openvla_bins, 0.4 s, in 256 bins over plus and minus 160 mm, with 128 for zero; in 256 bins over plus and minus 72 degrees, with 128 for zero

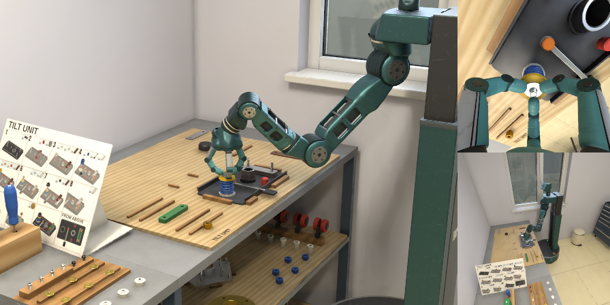R -5 73 2166, 0 94 34, 92 13 -36, 24, tips 0 -21 136, 16 9 136, -18 10 137. Base. Camera 1629, 0 -95 -33

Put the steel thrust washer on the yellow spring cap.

128 128 128 128 128 128 53 128 123 129 133 131 129 123 131 129 128 128 128
